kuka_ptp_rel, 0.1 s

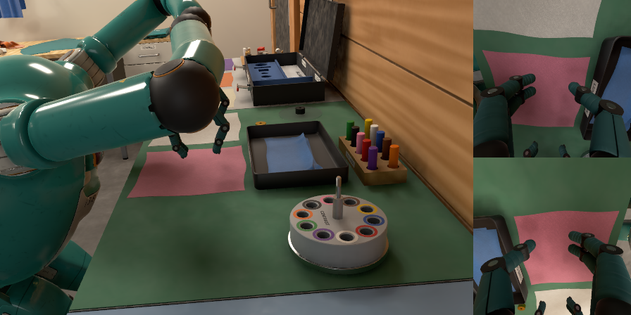R joints 129 61 -67 122 111 -95 -81, 392 -81 92, -2 1 -100, -99 11 2, 51, tips 0 -35 145, 12 33 147, -12 33 146. L joints 151 66 -97 121 -63 79 75, 410 97 90, -1 0 -100, 99 -10 -1, 51, tips 0 35 145, 12 -34 147, -12 -34 147. Torso joints 299. Base. Camera 395 -927 433, 8 91 -40, 99 -12 -7

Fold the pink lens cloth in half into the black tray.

R: PTP_REL {A1 -0.85, A2 -0.05, A3 -0.46, A4 2.61, A5 -1.02, A6 1.29, A7 2.12}
R: GRIP(51.9)
L: PTP_REL {A1 -0.68, A2 0.03, A3 -0.32, A4 2.66, A5 -1.38, A6 -1.55, A7 2.30}
L: GRIP(51.5)
